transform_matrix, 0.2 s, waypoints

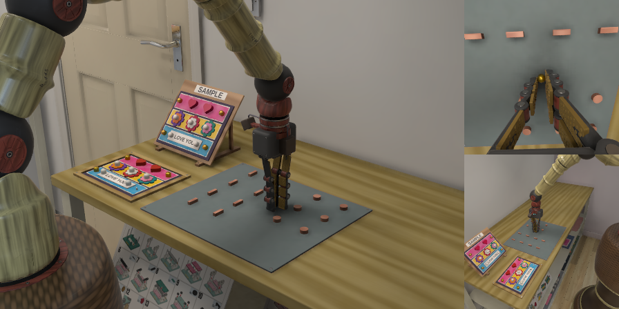R 598 302 22, 0 0 -100, 89 45 0, 13. Base. Camera 83 -966 716, 29 87 -39, 95 -32 -3
matrix: -0.447 0.894 0.002 0.598 0.894 0.447 0.004 0.302 0.003 0.004 -1.000 0.022; gripper: 0.013
base: 0.000 0.000 0.000

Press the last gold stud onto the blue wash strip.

matrix: -0.454 0.891 0.003 0.592 0.891 0.454 0.007 0.306 0.005 0.006 -1.000 0.053; gripper: 0.000
base: 0.001 0.000 0.000
